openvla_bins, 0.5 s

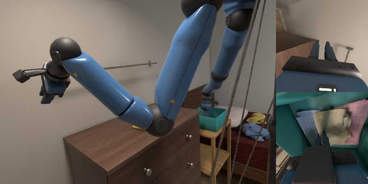R 574 219 1298, -1 100 -2, 71 2 70, 9. L -321 17 537, -60 54 59, -39 -84 38, 22. Base. Camera 558, -10 -98 -18

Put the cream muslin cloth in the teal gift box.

124 136 125 125 128 128 12 128 128 128 128 128 128 60 128 128 128
